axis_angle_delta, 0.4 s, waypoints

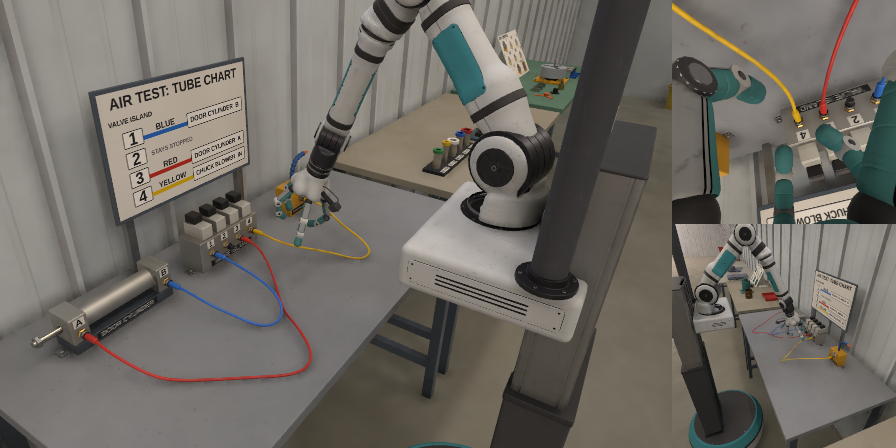R 574 -69 138, 36 7 -93, 89 28 37, 59, tips 0 -37 139, 113 -37 129, 22 31 140, -22 31 139, -113 -37 129. Base. Camera -104 882 771, 44 -75 -49, -85 -52 3

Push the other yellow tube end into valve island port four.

position: -3.9 0.0 1.8; rotation: 0.15 0.96 0.23 0.3; gripper: 6.0; thumb: 0.0 -0.1 -0.1; index: 0.0 0.0 0.0; middle: 0.0 0.0 0.0; ring: 0.0 0.0 0.0; little: 0.0 0.0 0.0
base: 0.0 0.0 0.0
